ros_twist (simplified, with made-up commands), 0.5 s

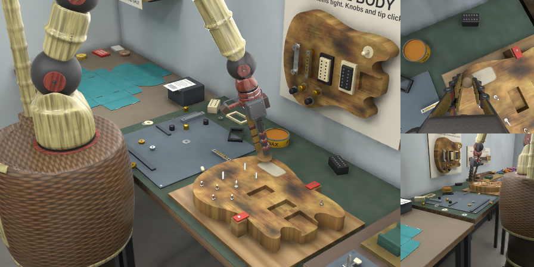R 579 -155 931, 26 -6 -96, -22 -98 0, 26. Base. Camera -166 -1270 1695, 38 79 -47, 90 -44 -2

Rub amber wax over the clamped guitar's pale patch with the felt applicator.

twist: {linear: {x: -0.001, y: 0.006, z: -0.031}, angular: {x: 0.01, y: 0.00, z: 0.00}}
gripper: {position: 0.000}
cmd_vel: {linear: {x: 0.000, y: 0.000}, angular: {z: 0.000}}
